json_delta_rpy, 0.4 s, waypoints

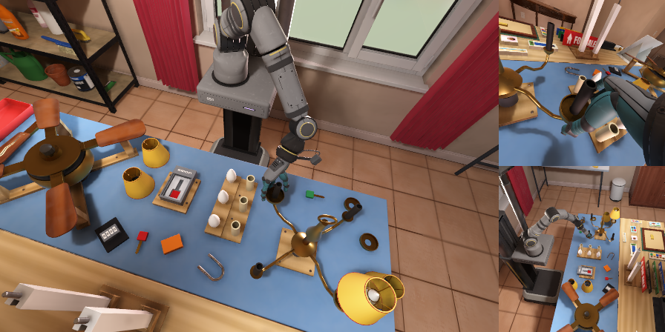R 481 286 884, 29 25 -92, 67 -74 1, 45, tips 13 0 105, 13 79 106, 5 37 54. Base. Camera 818 262 1511, -54 -10 -83, -28 96 6

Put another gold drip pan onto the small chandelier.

{"arm": {"position": {"x": -1.8, "y": -1.3, "z": 4.9}, "grip": 0.65, "thumb": {"thumb_x": 0.1, "thumb_y": -4.3, "thumb_z": -0.1}, "index": {"index_x": 0.1, "index_y": 3.7, "index_z": -0.1}, "middle": {"middle_x": 0.0, "middle_y": -0.3, "middle_z": 6.9}}, "base": {"forward": 0.1, "left": -0.1, "turn_left": 0.0}}
